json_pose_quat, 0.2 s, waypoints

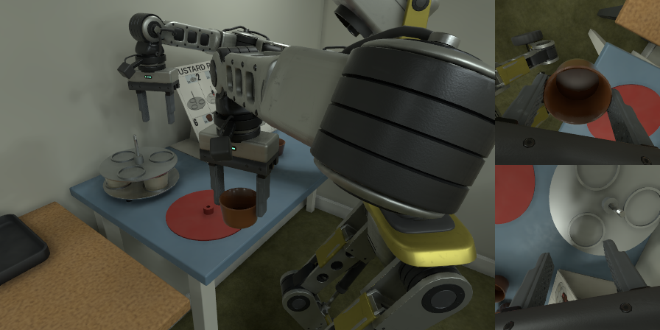R 527 -167 186, 1 0 -100, 98 -19 1, 57. L 314 177 163, 0 0 -100, 90 -44 0, 66. Base. Camera 300 624 463, 0 -89 -46, -100 0 0
{"right": {"position": [0.527, -0.167, 0.186], "rotation": [0.003, 0.772, 0.636, 0.003], "gripper": 0.057}, "left": {"position": [0.314, 0.177, 0.163], "rotation": [0.000, 0.850, 0.528, -0.001], "gripper": 0.066}, "base": [0.000, 0.000, 0.000]}

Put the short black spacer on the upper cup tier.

{"right": {"position": [0.491, -0.172, 0.183], "rotation": [0.000, 0.749, 0.663, 0.000], "gripper": 0.060}, "left": {"gripper": 0.062}}
